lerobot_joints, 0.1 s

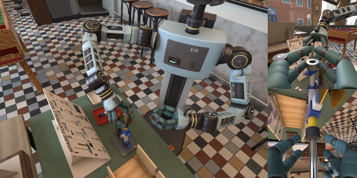R joints 109 65 -121 108 -48 43 33, 486 -153 252, 16 69 -71, -97 23 1, 46, tips 18 -31 131, 19 32 131, -19 31 131, -19 -31 131. L joints 13 29 -30 117 -83 37 -147, 448 -31 311, 29 -96 3, -96 -29 0, 4, tips 19 11 129, 19 -9 128, -19 -18 131, -19 19 131. Torso joints 686. Base. Camera 844 24 847, -66 -26 -70, -40 92 3
{"right_j1.pos": 109.1, "right_j2.pos": 64.9, "right_j3.pos": -120.7, "right_j4.pos": 107.9, "right_j5.pos": -48.2, "right_j6.pos": 42.8, "right_j7.pos": 33.0, "right_grip.pos": 42, "right_thumb_x.pos": 18.5, "right_thumb_y.pos": -31.0, "right_thumb_z.pos": 131.1, "right_index_x.pos": 18.6, "right_index_y.pos": 31.7, "right_index_z.pos": 131.0, "right_middle_x.pos": -18.6, "right_middle_y.pos": 30.7, "right_middle_z.pos": 130.9, "right_ring_x.pos": -18.6, "right_ring_y.pos": -30.8, "right_ring_z.pos": 131.3, "left_j1.pos": 13.0, "left_j2.pos": 29.4, "left_j3.pos": -29.7, "left_j4.pos": 117.4, "left_j5.pos": -82.7, "left_j6.pos": 37.0, "left_j7.pos": -146.6, "left_grip.pos": 3, "left_thumb_x.pos": 19.0, "left_thumb_y.pos": 10.7, "left_thumb_z.pos": 129.2, "left_index_x.pos": 18.6, "left_index_y.pos": -9.3, "left_index_z.pos": 127.6, "left_middle_x.pos": -18.6, "left_middle_y.pos": -18.1, "left_middle_z.pos": 130.7, "left_ring_x.pos": -18.6, "left_ring_y.pos": 18.5, "left_ring_z.pos": 130.7, "t1.pos": 686.4, "forward.pos": 0.0, "left.pos": 0.0, "turn_left.pos": 0.0}

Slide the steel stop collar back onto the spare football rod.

{"right_j1.pos": 112.9, "right_j2.pos": 70.9, "right_j3.pos": -119.4, "right_j4.pos": 108.8, "right_j5.pos": -47.9, "right_j6.pos": 50.2, "right_j7.pos": 32.3, "right_grip.pos": 41, "right_thumb_x.pos": 18.5, "right_thumb_y.pos": -30.8, "right_thumb_z.pos": 131.1, "right_index_x.pos": 18.6, "right_index_y.pos": 31.9, "right_index_z.pos": 130.9, "right_middle_x.pos": -18.6, "right_middle_y.pos": 31.0, "right_middle_z.pos": 131.5, "right_ring_x.pos": -18.6, "right_ring_y.pos": -30.9, "right_ring_z.pos": 131.3, "left_j1.pos": 18.1, "left_j2.pos": 22.1, "left_j3.pos": -34.1, "left_j4.pos": 113.2, "left_j5.pos": -85.8, "left_j6.pos": 34.0, "left_j7.pos": -145.5, "left_grip.pos": 3, "left_thumb_x.pos": 19.0, "left_thumb_y.pos": 10.7, "left_thumb_z.pos": 129.2, "left_index_x.pos": 18.6, "left_index_y.pos": -9.2, "left_index_z.pos": 127.7, "left_middle_x.pos": -18.6, "left_middle_y.pos": -9.1, "left_middle_z.pos": 127.7, "left_ring_x.pos": -18.6, "left_ring_y.pos": 9.5, "left_ring_z.pos": 127.7, "t1.pos": 686.4, "forward.pos": 0.0, "left.pos": 0.0, "turn_left.pos": 0.0}
